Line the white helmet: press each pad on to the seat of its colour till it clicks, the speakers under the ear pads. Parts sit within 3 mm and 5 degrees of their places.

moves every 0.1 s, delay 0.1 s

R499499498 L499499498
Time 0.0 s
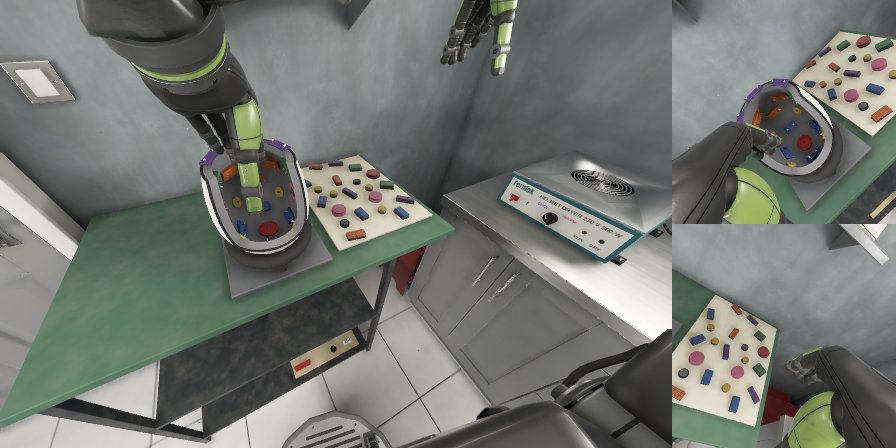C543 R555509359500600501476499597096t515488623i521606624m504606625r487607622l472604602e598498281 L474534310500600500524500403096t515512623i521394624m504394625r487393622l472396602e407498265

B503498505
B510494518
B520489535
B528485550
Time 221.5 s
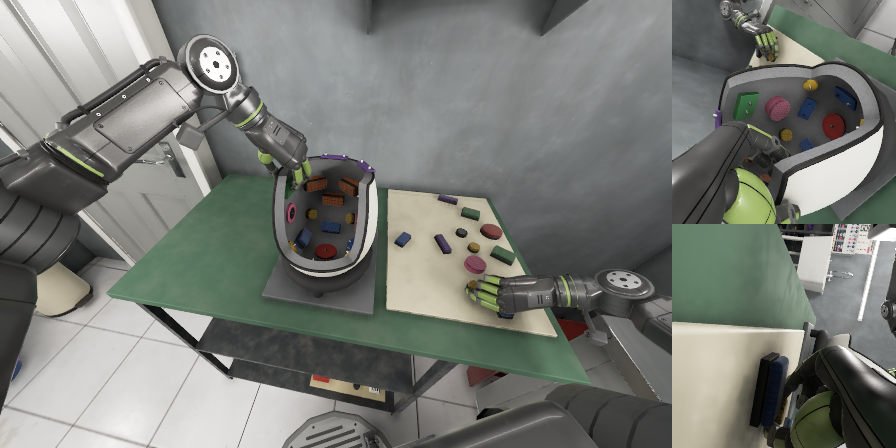C543 R586618324462556574411501454015t515526624i516568625m506543574r490540566l478539560e627570230 L473562355488591541405477523026t510478623i525436626m503437626r490457556l478459551e413538292

Rt504537484i506464483m501500497r500500497l501500497
Rt506543478i508459477
Rt505538482i507463481m500500497r500500497l501500497
Rt503531487i505469487m500500497r500500497l501501497
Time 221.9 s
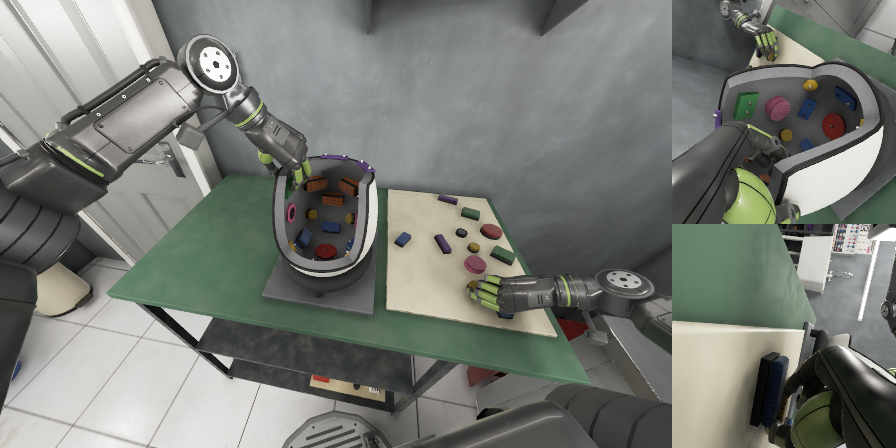C543 R586618324462556574411501454010t515529624i515566625m507543571r490540564l479539557e627570230 L473562355488591541405477523026t510478623i525436626m503437626r490457556l478459551e413538292

R500495499t502523492i504476491m500500497r500500497
R500491499t502515495i502484495m500500497r500500497l500500498
R499487499t502513497i500486496m500500497r500500497l500500498
R499485499t502512497i501488497m500500497l500500498
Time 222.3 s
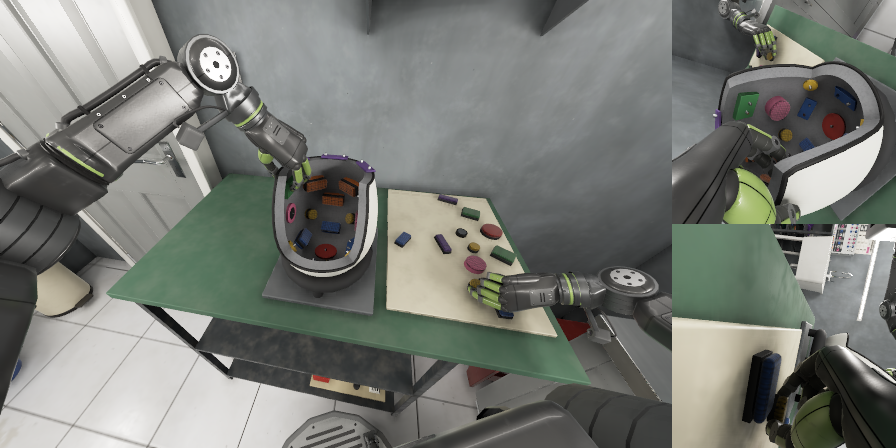C543 R586615324462556574411501454011t515528624i516566625m507543568r491540560l479540554e627570230 L473562355488591541405477523026t510478623i525436626m503437626r490457556l478459551e413538292

R500489499t502511497m500500497r500501497l500501498
Ri502489497m500500497
Rt501512497i501488497m500501498
Rt501515496i502485496r499501499l500501499
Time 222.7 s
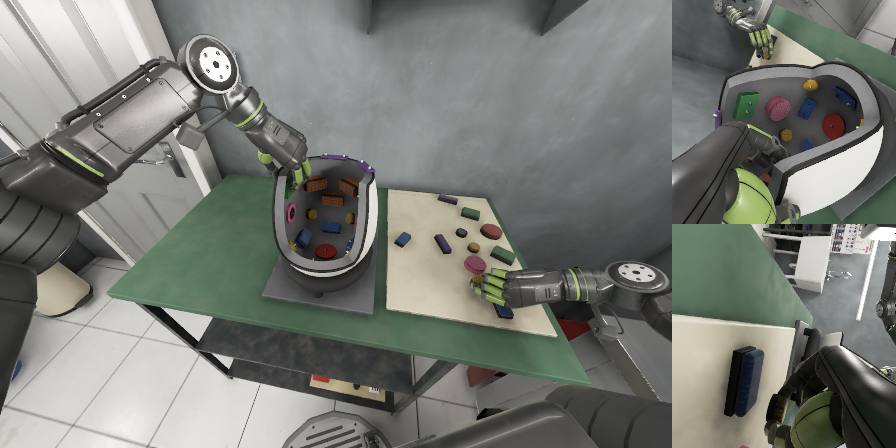C543 R586612324462556574411501454012t516528624i516566625m507543564r491541557l479540552e627569229 L473562355488591541405477523026t510478623i525436626m503437626r490457556l478459551e413538292

R499498499t501517495i502483495m500502499
R496490498499499500500m500501499r499501499
R491482497497498500500r500502499l500501500
R478478496493495500500
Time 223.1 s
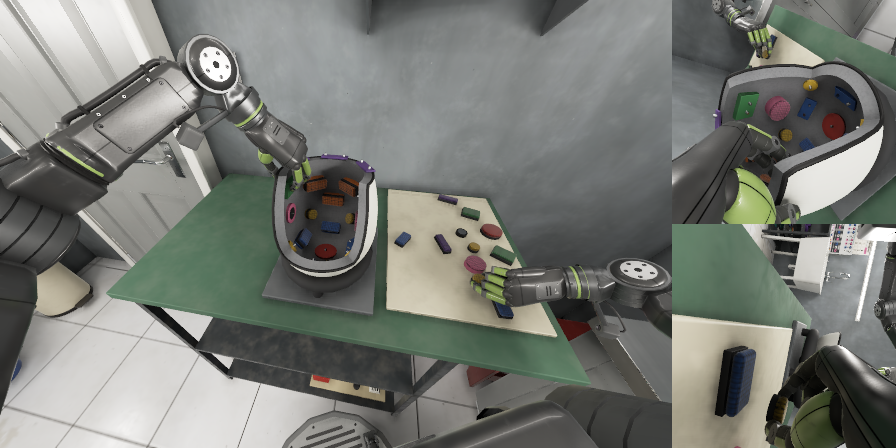C543 R585609324462557572412500453013t515528624i515566625m507545563r490542556l478541551e627569229 L473562355488591541405477523026t510478623i525436626m503437626r490457556l478459551e412538292

R465477495488492499500
R455476493484490498500t502516496i503485496
R449475492483490497500e505485541
R446474491483490496500e502486548
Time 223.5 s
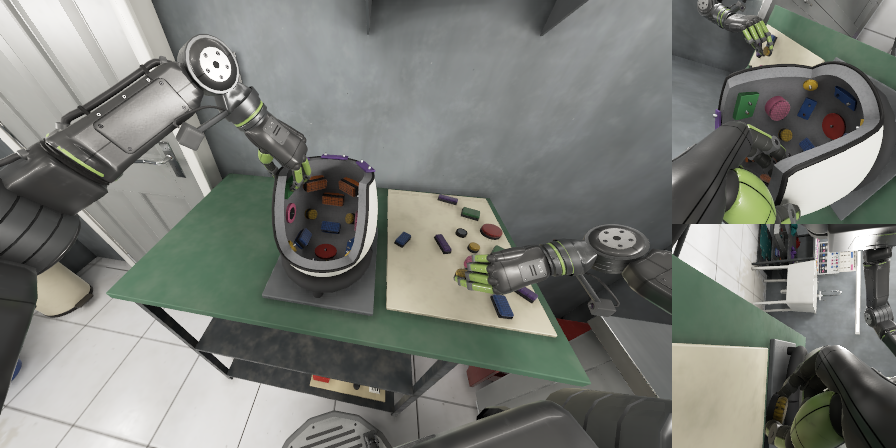C543 R568600321455571554418492443013t515528624i516566625m507545562r490543556l478542551e630562238 L473562355488591541405477523026t510478623i525436626m503437626r490457556l478459551e412538292

R445474491483490495500
R445474492484491494500t502514496i501485495
R445474492485492494500
R444474492486493493500i501486496
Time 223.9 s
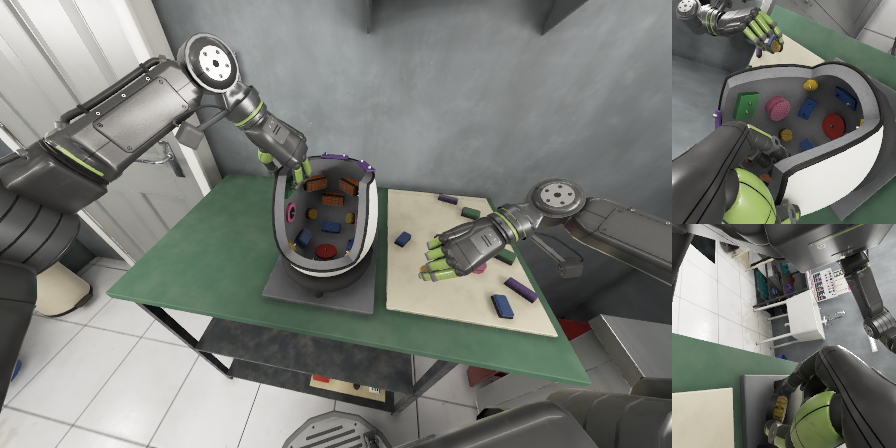C543 R544589317457586528426484435013t515528624i516566625m507545562r490543556l478542551e629554261 L473561355488591541405477523026t510478623i525436626m503437626r490457556l478459551e413538291

R444475493487493492500t502518495i502483495e471473565
R445476496488494491500t502517495i502484495e464468562
R447478498489496489500t502521493i503480493e457468557
R452483500491498489500t501517495i502484495e454472548
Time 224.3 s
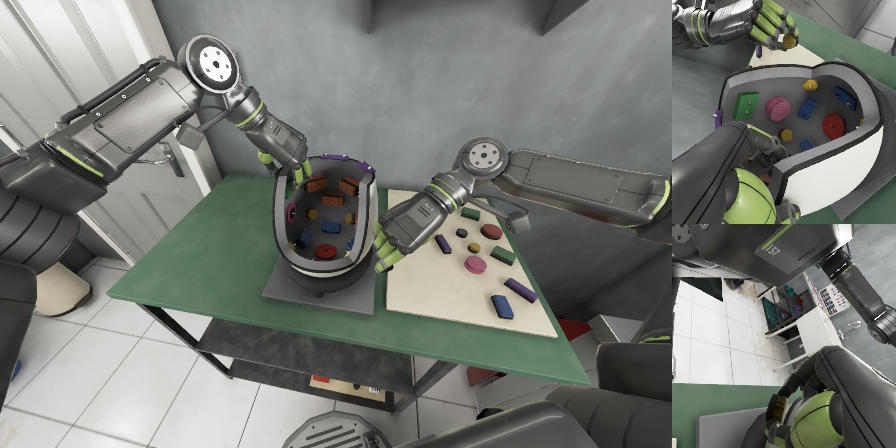C543 R520580314468594506430480432013t516528624i516566625m507545562r490543556l478542551e617543289 L473562354488591541405477523026t510477623i525436626m503437626r490457556l478459551e413538291

R458488504493500489500t502520494i503481494e454477539
R467493509495501489500t502523492i503477492e456481531
R474498513497501488500t503527490i504474490e460483524
R481503515498502488500t503530489i504471488e463486519
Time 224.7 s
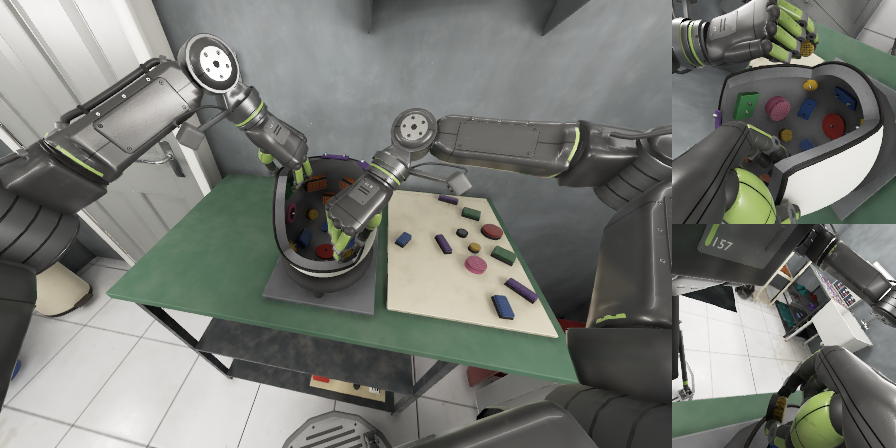C543 R504576316485599496427486434012t515528624i516566625m507545562r490543556l478542551e598532307 L473561354488591541405477523026t510477623i525436626m503437626r490457556l478459551e413538291

R486506516500503488500t504532487i504469486
R491509517501503487500
R494510519501503486500t504527490i503474490
R497513521501502485500t504524491i503476491
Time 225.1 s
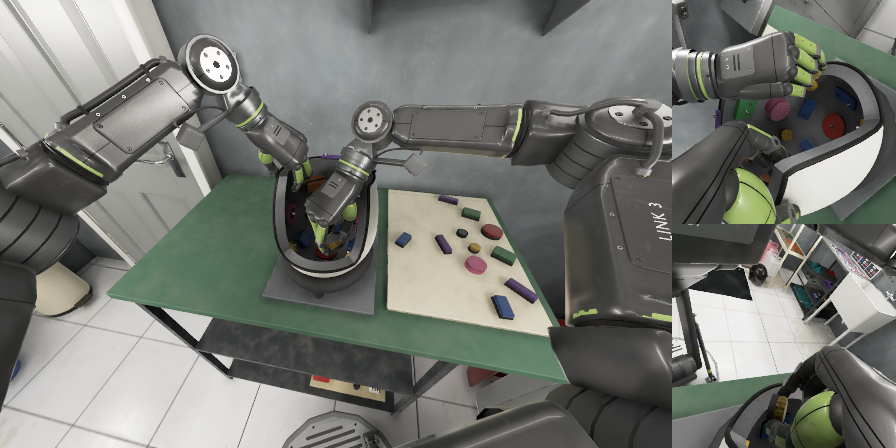C543 R499579324505600495422501437012t515529624i516566625m507545562r490543556l478542551e583526314 L473562354488591541405477523026t510477623i525436626m503437626r490457556l478459551e413538291

R498514522502502484500t503517495i503483495l500500499e464494509
R499514520503502484500
R500511517503502487500
R500507512502501491500t501514496i502485496
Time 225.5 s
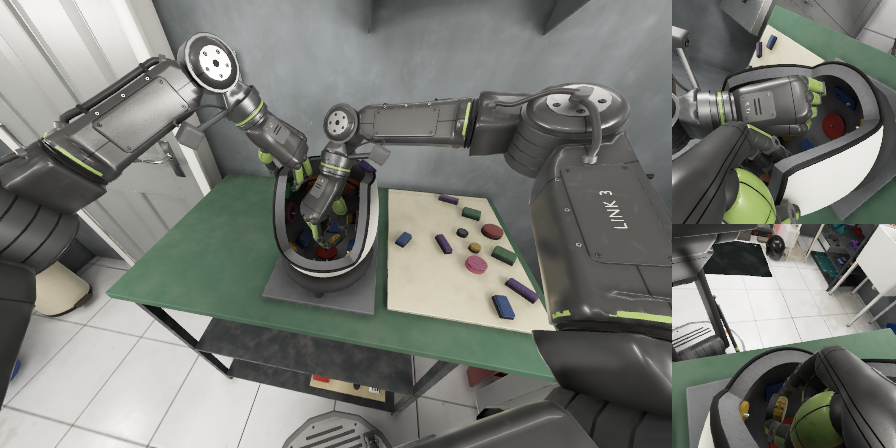C543 R499585334528596496423521440012t516528624i516566625m507545562r490543556l478542550e569524318 L473561354489591541405478523026t510477623i525436626m503437626r490457556l478459551e413538291

R500504508502500494500t501508498i501492498
Ri501491498l500500501
R501500500501500499500t500510497i501490497
Rt500512497i501488497
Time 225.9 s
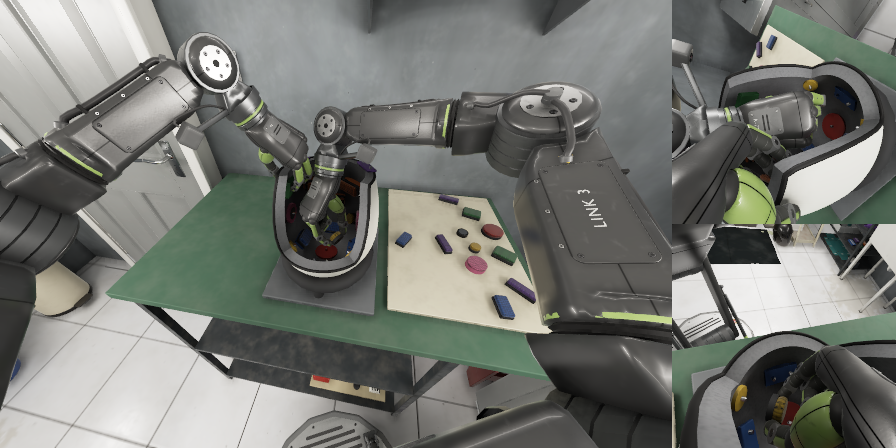C543 R499587337536593498424528441013t516527624i516566625m507545562r490543556l478542550e563524319 L473561354489591541405478523026t510477623i525436626m503437626r490457556l478459551e413538291

Rt501513497l501500500
Rt501515496i502486496
hold
Rt501514496
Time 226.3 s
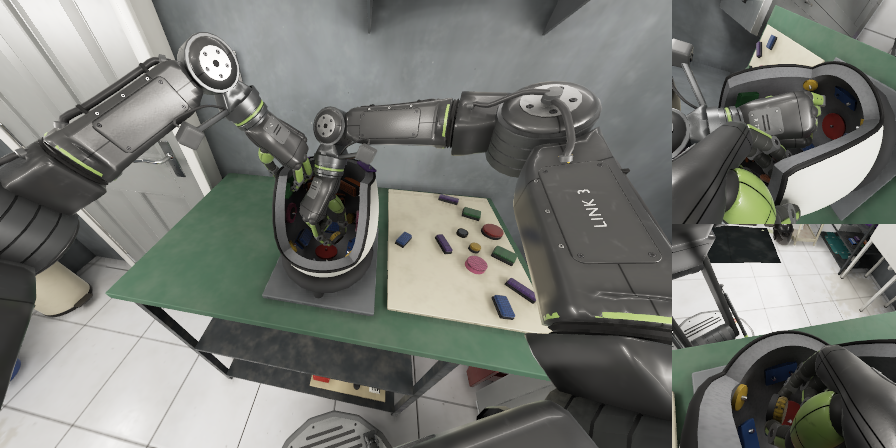C543 R499587337536593498425528441013t516528624i515566625m507545562r490543556l478542551e563524319 L473561354489591541405477523026t510477623i525436626m503437626r490457556l478459551e413538291

R501500498
hold
R501499499
hold
hold
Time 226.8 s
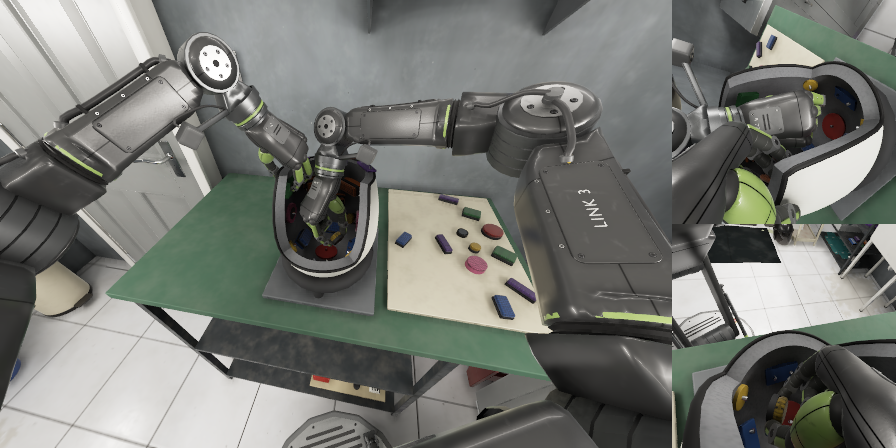C543 R500587337536593498425528441013t516528624i515566625m507545562r490543556l478542551e563524319 L473561354489591541405477523026t510477623i525436626m503437626r490457556l478459551e413538291

R503500496
R505502493
R506503493
R506502493
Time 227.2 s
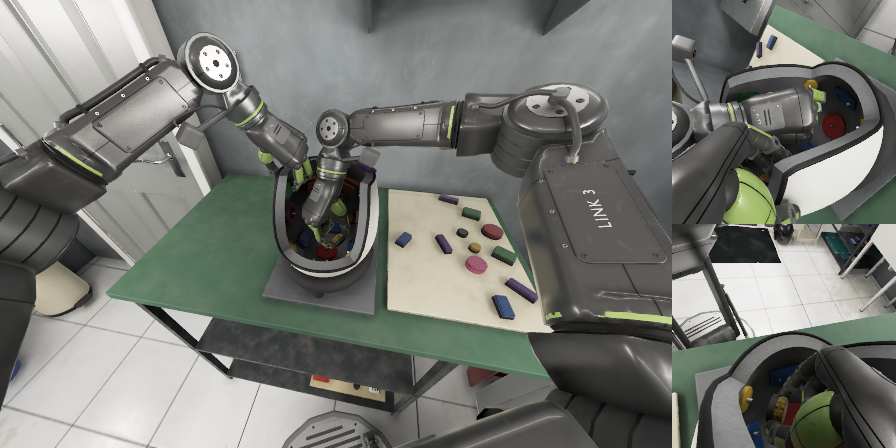C543 R501588336536593498424528441013t516528624i515566625m507545562r490543556l478542551e564524319 L473561354489591541405477523026t510477623i525436626m503437626r490457556l478459551e413538291

R505502493
R505502493
R505502494e502498499
R504501495
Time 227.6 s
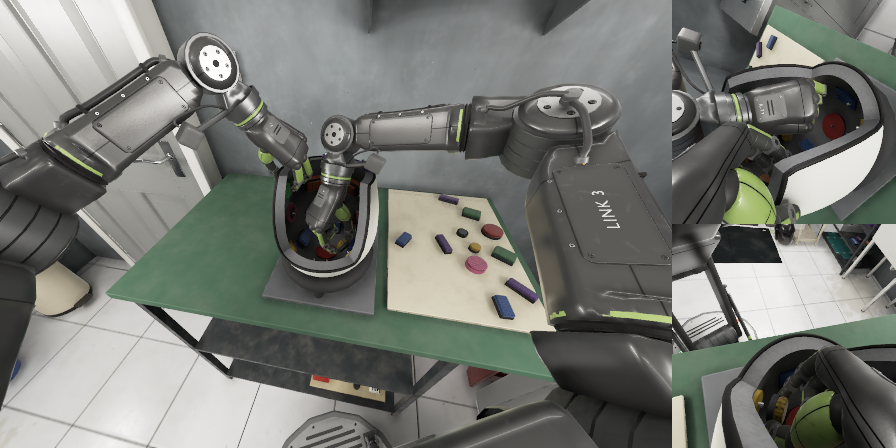C543 R503589333536593498424528441013t516528624i515566625m507545562r490543556l478542551e567524318 L473561354489591541405477523026t510477623i525436626m503437626r490457556l478459551e413538291

R503500496
R503500497
R503500496
R503501496
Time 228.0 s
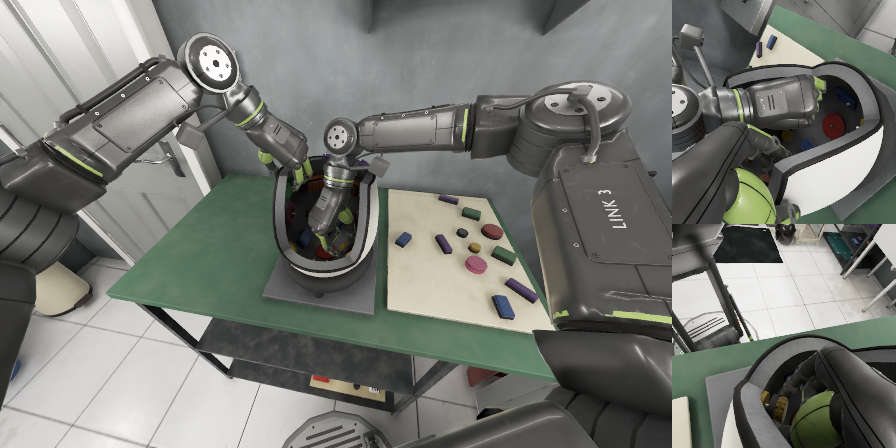C543 R504590332536593498424528441013t516528624i515566625m507545562r490543556l478542551e569523318 L473561354489591541405477523026t510477623i525436626m503437626r490457556l478459551e413538291

R503501496
R503500496t500513497
hold
Rt502515496i503485495
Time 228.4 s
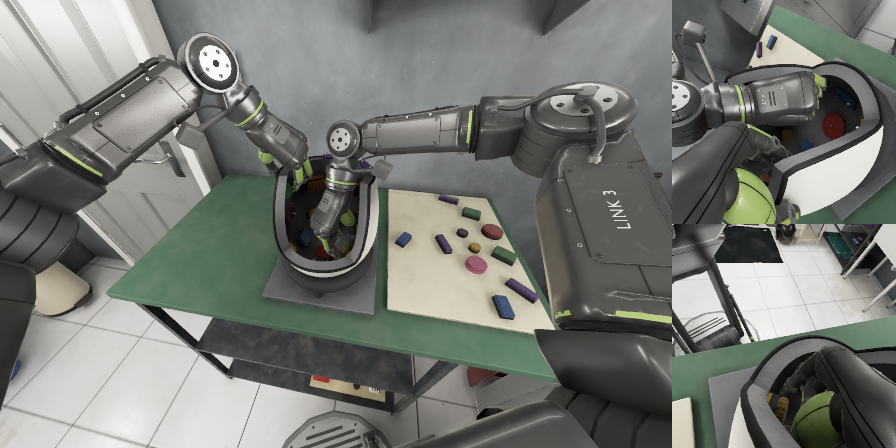C543 R505590331536593499424528441013t514528624i515566625m507545562r490543556l478542551e570523317 L473561354489591541405478523026t510477623i525436626m503437626r490457556l478459551e413538291

Rt502518495i503482495
Rt503521493i503480493
Rt502517495i502484495
Rt501506499i501495499
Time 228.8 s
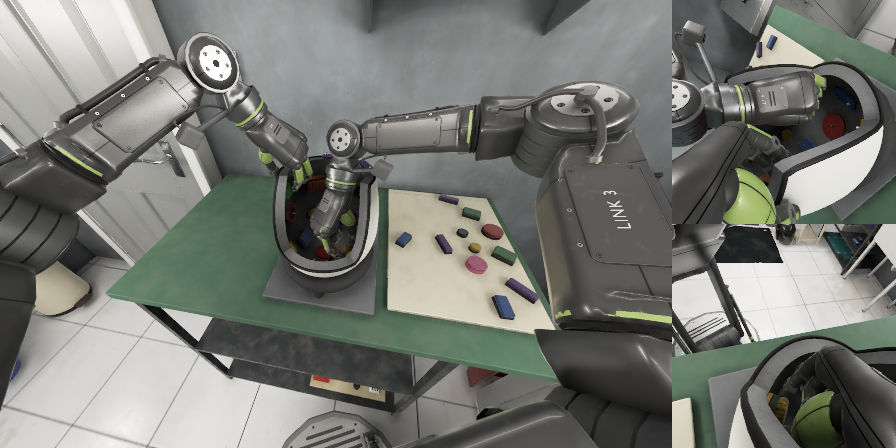C543 R505590331536593498424528441012t514528624i515566625m507545562r490543556l478542551e570523317 L473561354489591541405478523026t510477623i525436626m503437626r490457556l478459551e413538291

Rt500498500i500501500
Rt500496500i500503500
Rt500495500i500505500
Rt501494500i501506500m500499505r500498504l500498504
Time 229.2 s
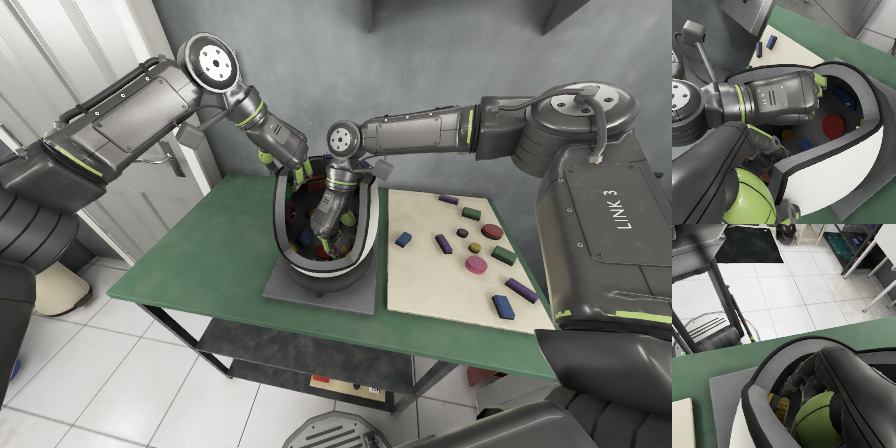C543 R505590331536593498424528441017t514525624i515568625m507545562r490543556l478542551e570523317 L473561354489591541405477523026t510477623i525436626m503437626r490457556l478459551e413538291

Rt501496500i500504500m500498507r500499503l500499503
Rm500498508r500498507l501498506
Rm500500506r500499504l500499503
R497498502m500500505r500500504l500500503
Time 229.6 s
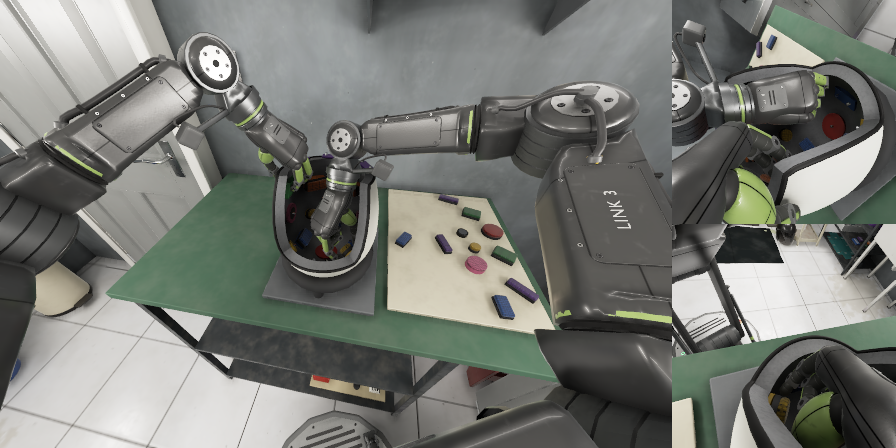C543 R506590331536593498424528441022t514521624i515573625m507543570r490541561l478540555e570523317 L473561354488591541405477523026t510477623i525436626m503437626r490457556l478459551e413538291

R494496505r500500502l500500502
R494495507r500500502
R496494508500500500500r500500502
Rr500500502l501500501
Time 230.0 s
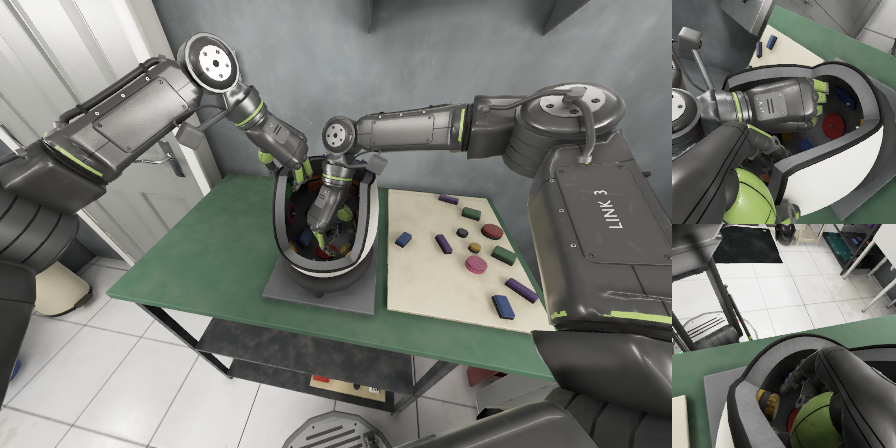C543 R503589334536593498424528441023t515520624i515573625m507543574r490541564l478540558e568524318 L473561354489591541405478523026t510477623i525436626m503437626r490457556l478459551e413538291

R499498500r500499501
R500499499r500499501
Rt500504500i500496500l500499501
hold
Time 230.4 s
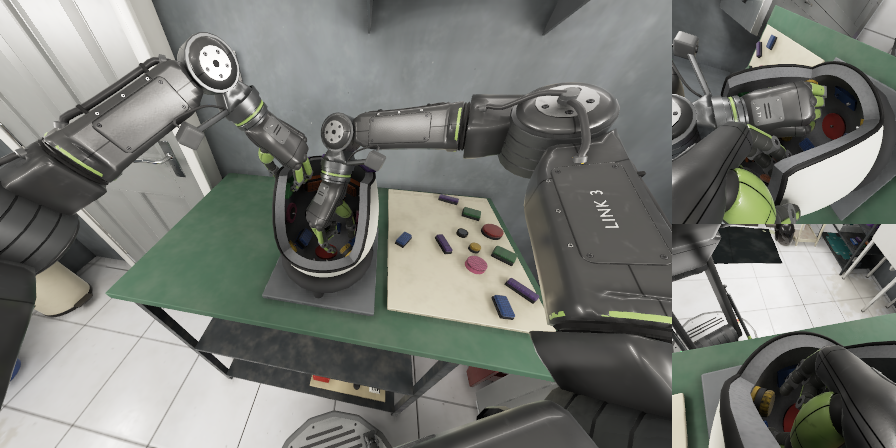C543 R503589335536593498425528441023t515520624i515573625m507543574r490540566l479540559e567524318 L473561354488591541405477523026t510477623i525436626m503437626r490457556l478459551e413538291

Rt500504500i500496500
Rt500504500i500496500
Ri500496500
Rt500503500i500496500
Rt500503500i500496500
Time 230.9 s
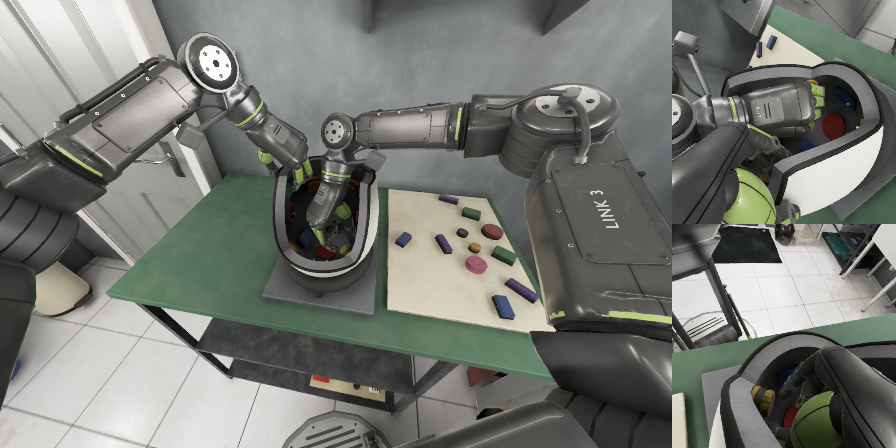C543 R503589335536593498424528441014t515526624i515567625m507543574r490540566l479539560e567524318 L473561354488591541405477523026t510477623i525436626m503437626r490457556l478459551e413538291

Rt500504500i500496500
Ri500496500
Rt500504500i500496500
Rt500503500i500496500
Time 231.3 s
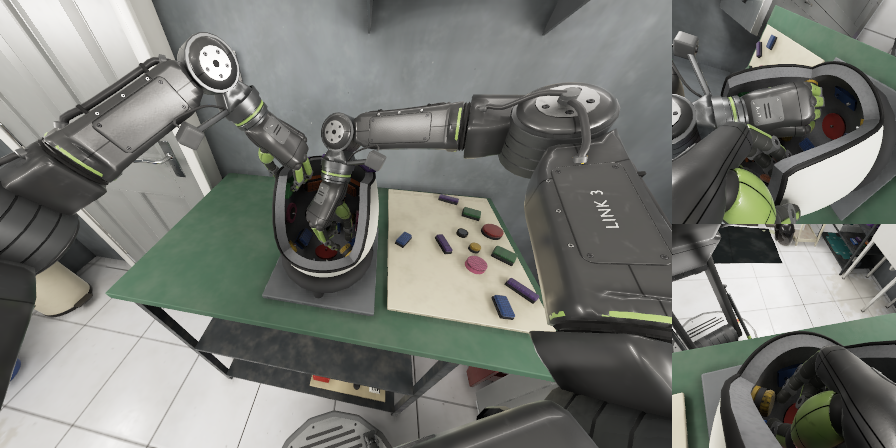C543 R503589335536593498424528441007t515530624i515562625m507543574r490540566l479539560e567524318 L473561354488591541405477523026t510477623i525436626m503437626r490457556l478459551e413538291

Rt500504500i500496500
Rt500504500i501495500
Rt500504500
Rt500504500i500498500
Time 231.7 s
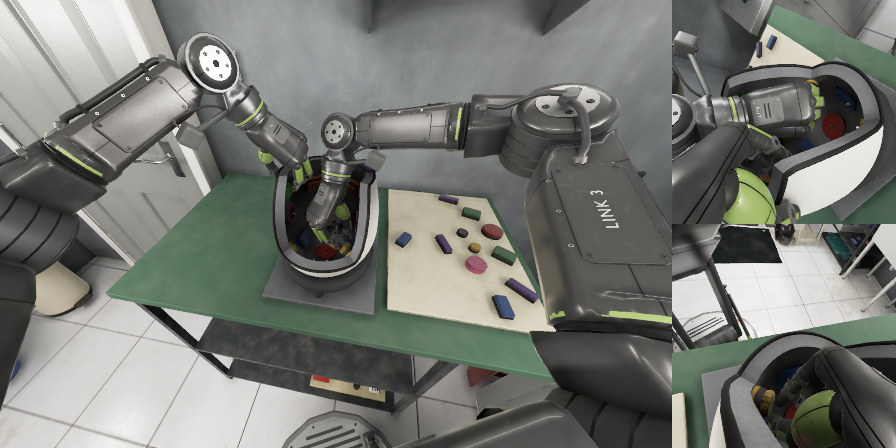C543 R503589335536593498424528441001t515534624i516557625m507543574r490540566l479539560e567524318 L473561354488591541405477523026t510477623i525436626m503437626r490457556l478459551e413538291

Rt501509497i502490496m500501499r500500499l500500499
Rt500502500i499500500m499501500r499500500l501500500
Rt501508497i502491497m500500499r500500499l500501499
R501499498t501509497i502490497m500500497r500500497l501500497
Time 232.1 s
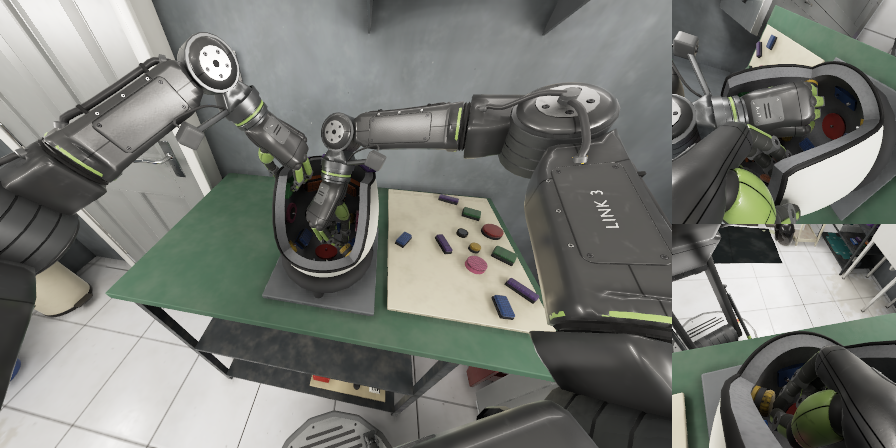C543 R503589335536593498424528441000t515539623i517553624m506544573r490540566l479539559e567524318 L473561354488591541405477523026t510477623i525436626m503437626r490457556l478459551e413538291

R502500497t500497501i500502501m500500501r500500501l500500501
R503500496t499497501i498505501r500500501
R504501495l500500502 L500500498
R504502495i499506501 L499499499
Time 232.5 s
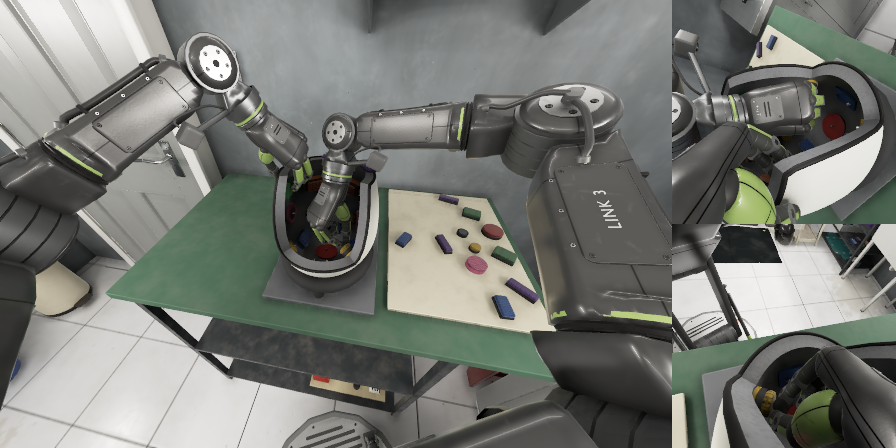C543 R503589334536593498424528441000t515538624i517553625m506544574r490540566l479539560e568524318 L473561354489591541405478523026t510477623i525436626m503437626r490457556l478459551e413538291

R505503494i499504501 L498499499
R506503493i499503501 L497498500
R507503492t501505499i501495499m500500499 L496498500
R508504492t502513496i503486495m500500497r500500497l500500498 L496497500
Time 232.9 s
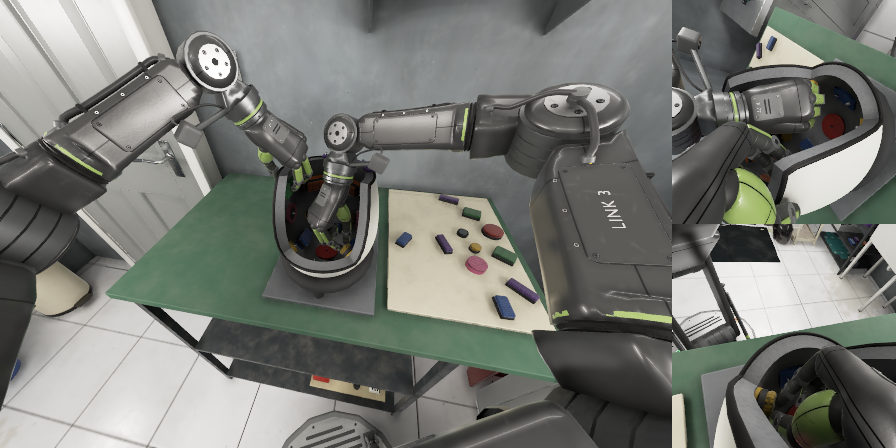C543 R504589334535594499424528442000t514538624i516558626m506544574r490540566l479539560e569524318 L473561354489591540406478524026t510476623i526435626m503435626r490457556l478459551e413538291

Rt503519493i504478491l501500497 L496498500
Rt502514494i503481492m500500497r500500497
Rt500492503i500499500m500500502r500500502l500500502
Rm500500502r500500502l500500502
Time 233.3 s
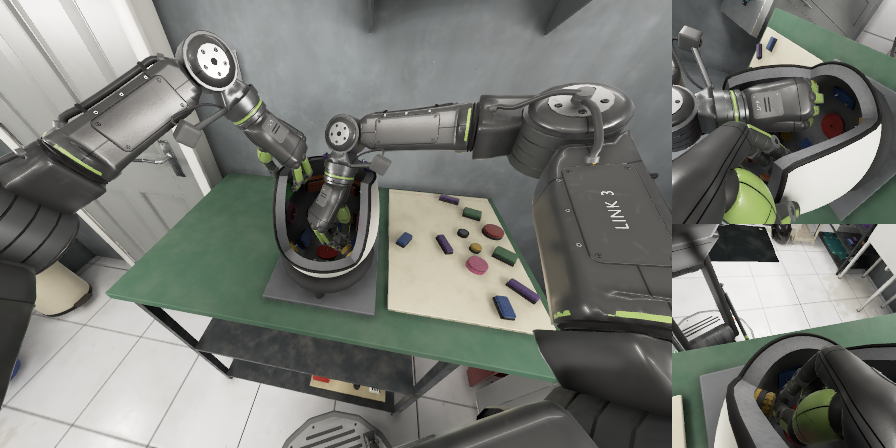C543 R504589333534594499423527442000t515546621i516556625m506544571r490540563l479539557e570524317 L473561354489591540406478524026t511475623i526434626m503434626r490457556l478459551e414538290

R506503495t500487502i499506500r500500502 L499499499
R501500498499500500500t500490501i499506500m500500501r500500501l500500501e495499501 L502501497
R497494498501499502500i499506500 L504502497
R494486497502497504500t500498500i499506500
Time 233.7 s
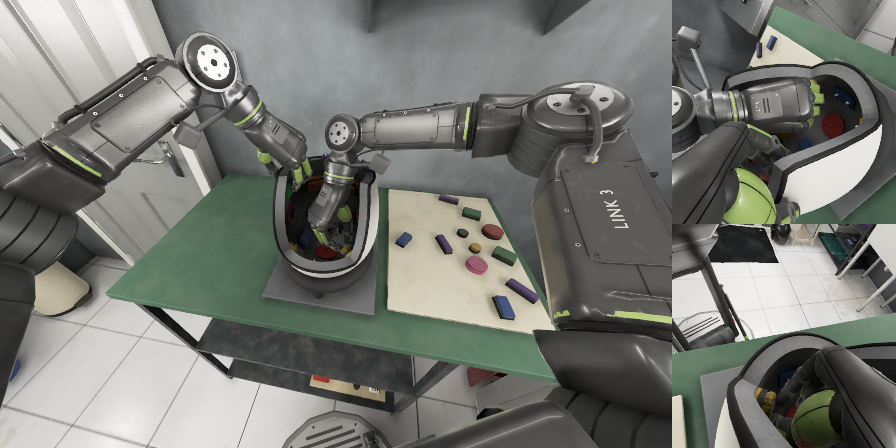C543 R503589334533594499423527442004t515533624i516560625m506544574r490540565l479539559e569523317 L473561354489591541405478523026t510476623i526435626m503435626r490457556l478459551e413538290

R494478493502496508500i500501500 L503502497
R496471487502496514500i500499500
R503468480502498520500i500498500 L503501497
R511467475502502526500e555506479
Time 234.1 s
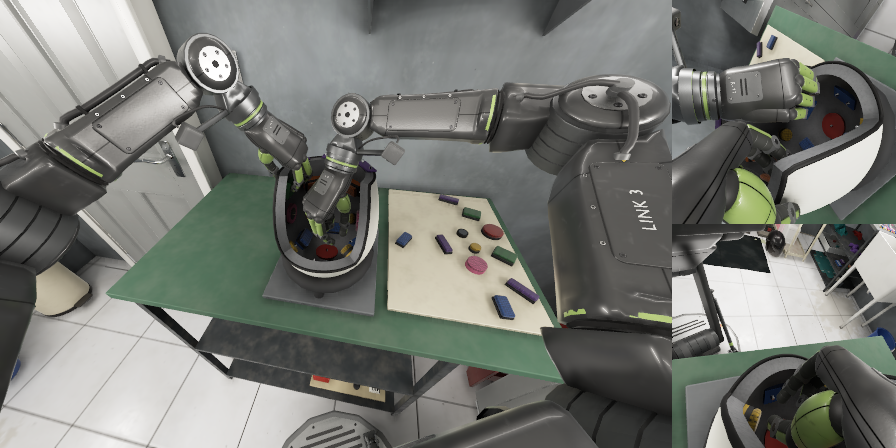C543 R500579330518598504423516438005t515533624i515562625m506544574r490540566l478539560e574521315 L473561354489591541405478523026t510476623i526435626m503435626r490457556l478459551e413538291

R521470477503506527500t500487500i500512500e564513471
R530477482504510525500e566522464
R535486490505515520500e561527459
R537495499506518514500e550527458
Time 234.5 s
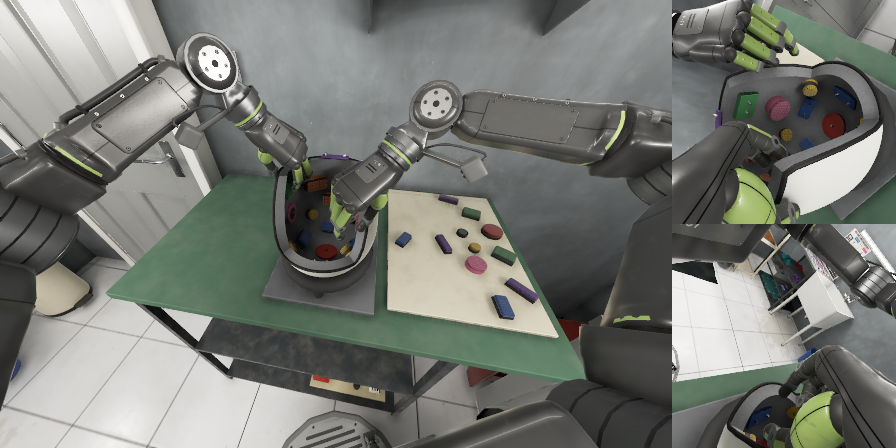C543 R509567322480597511415489448021t515522624i515572625m506544574r490540566l478539560e601527302 L473561354489591541405478523026t510476623i526435626m503435626r490457556l478459551e413538291

R535502505505518508500
R530506508502518503500
R529509511499520500500
R531513513498524499500
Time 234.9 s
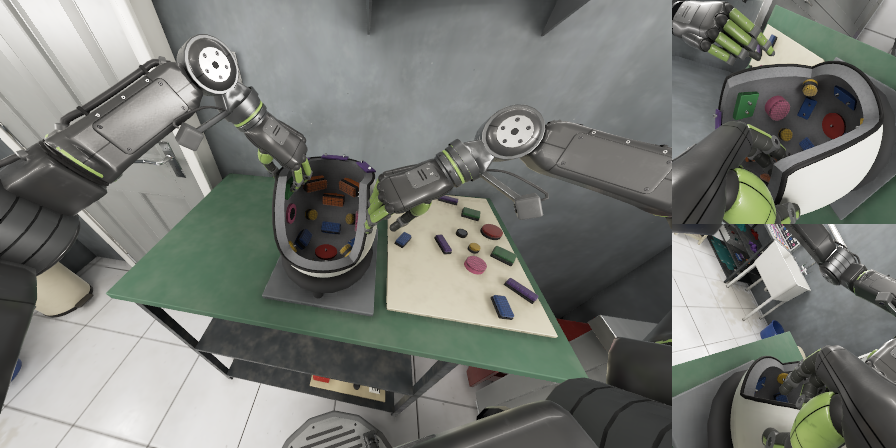C543 R523569325475594523406481472024t515520624i515574625m506544574r490540566l478539560e619538285 L473562354488591541405478523026t510476623i526435626m503436626r490457556l478459551e413538291

R535516516497528498500
R539519519496531498500
R541522521497533497500
R541524522497534497500
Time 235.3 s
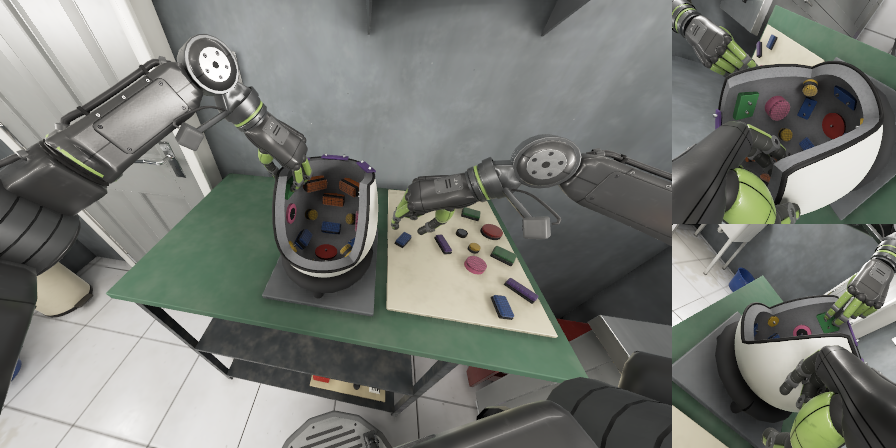C543 R540577334488596527403483517024t515520624i515574625m506544574r490540566l478539560e626548273 L473562354488591541405478523026t510477623i526435626m503436626r490457556l478459551e413538291

R543526522499534496500
R545527522502533494500
R547527522506530492500e502513485
R549528521509526490500e503513485
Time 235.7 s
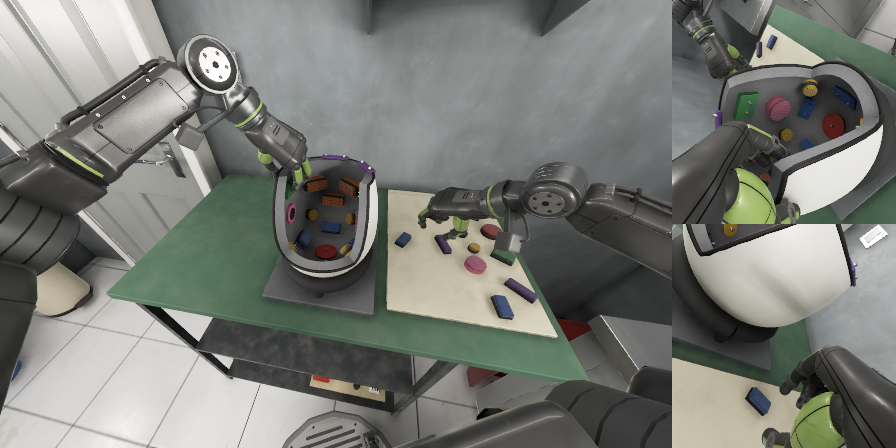C543 R561589344507596528423488562024t515520624i515574625m506544574r490540566l478539560e629554264 L473562355488591541405478523026t510477623i526435626m503436626r490457556l478459551e413538291

R550527519513520486500e502511486
R550526516516514481500
R546523511516507477500
R540519507514500475500e501500490
